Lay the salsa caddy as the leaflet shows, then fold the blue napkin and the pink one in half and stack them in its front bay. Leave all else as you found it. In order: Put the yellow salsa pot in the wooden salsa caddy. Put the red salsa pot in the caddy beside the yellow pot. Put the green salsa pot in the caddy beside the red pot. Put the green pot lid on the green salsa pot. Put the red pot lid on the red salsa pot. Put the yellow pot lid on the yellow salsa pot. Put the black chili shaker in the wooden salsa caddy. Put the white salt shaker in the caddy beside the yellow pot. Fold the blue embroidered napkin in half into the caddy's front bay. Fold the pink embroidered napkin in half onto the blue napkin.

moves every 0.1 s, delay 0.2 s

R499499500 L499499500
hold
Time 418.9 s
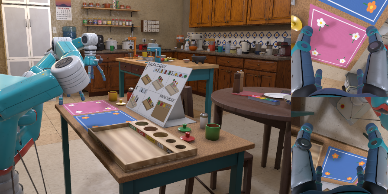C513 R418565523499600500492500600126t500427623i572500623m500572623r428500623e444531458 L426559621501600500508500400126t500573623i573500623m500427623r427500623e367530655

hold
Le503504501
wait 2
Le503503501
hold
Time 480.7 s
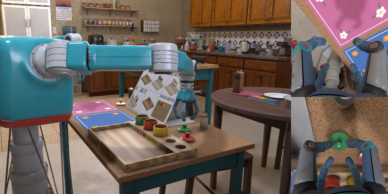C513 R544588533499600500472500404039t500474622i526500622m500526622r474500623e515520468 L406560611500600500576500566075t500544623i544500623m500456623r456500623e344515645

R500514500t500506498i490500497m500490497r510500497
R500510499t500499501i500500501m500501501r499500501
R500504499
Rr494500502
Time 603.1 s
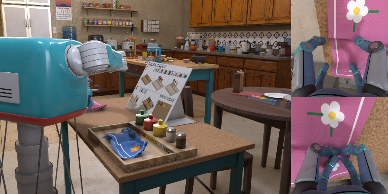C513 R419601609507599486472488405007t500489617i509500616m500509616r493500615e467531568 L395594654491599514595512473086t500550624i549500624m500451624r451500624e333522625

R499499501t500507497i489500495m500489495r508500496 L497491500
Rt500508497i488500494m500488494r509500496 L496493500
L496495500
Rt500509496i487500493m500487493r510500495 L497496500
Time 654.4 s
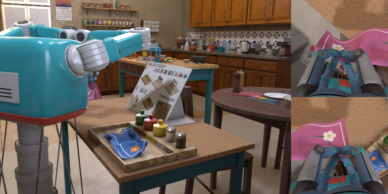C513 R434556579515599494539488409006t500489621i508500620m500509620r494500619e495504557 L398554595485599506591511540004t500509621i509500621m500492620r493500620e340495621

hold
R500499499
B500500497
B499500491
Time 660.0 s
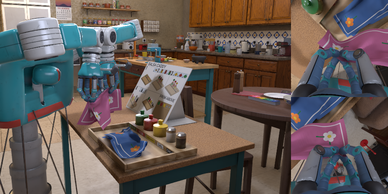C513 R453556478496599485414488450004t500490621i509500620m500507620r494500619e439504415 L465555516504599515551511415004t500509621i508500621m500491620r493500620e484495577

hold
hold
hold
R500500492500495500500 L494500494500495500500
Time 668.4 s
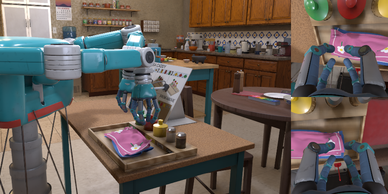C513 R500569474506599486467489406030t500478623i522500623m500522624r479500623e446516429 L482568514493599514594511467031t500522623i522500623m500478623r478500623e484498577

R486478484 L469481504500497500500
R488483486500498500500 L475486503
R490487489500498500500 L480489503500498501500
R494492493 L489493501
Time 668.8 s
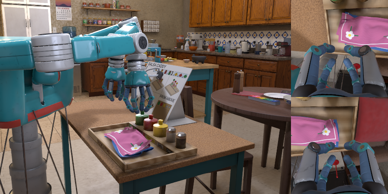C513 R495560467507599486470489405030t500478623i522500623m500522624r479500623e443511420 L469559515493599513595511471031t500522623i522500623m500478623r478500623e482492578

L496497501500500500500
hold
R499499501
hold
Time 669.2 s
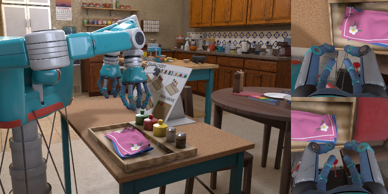C513 R494558465507599486471489405030t500478623i522500623m500522624r479500623e442510418 L466558515493599513595511472031t500522623i522500623m500478623r478500623e482491578

hold
hold
hold
hold
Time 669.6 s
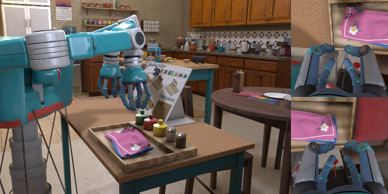C513 R494558465507599486471489405030t500478623i522500623m500522624r479500623e442511418 L466558515493599513595511472031t500522623i522500623m500478623r478500623e482491578

hold
hold
hold
hold
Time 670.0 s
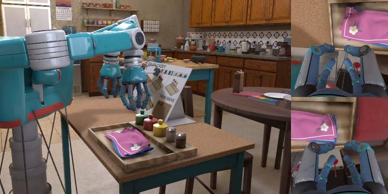C513 R494558465507599486471489405030t500478623i522500623m500522624r479500623e442511418 L466558515493599513595511472031t500522623i522500623m500478623r478500623e482491578

hold
hold
hold
hold
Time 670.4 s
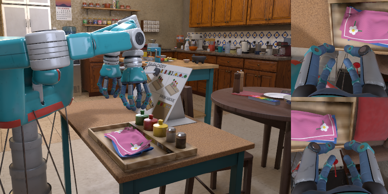C513 R494558465507599486471489405030t500478623i522500623m500522624r479500623e442511418 L466558515493599513595511472031t500522623i522500623m500478623r478500623e482491578

done
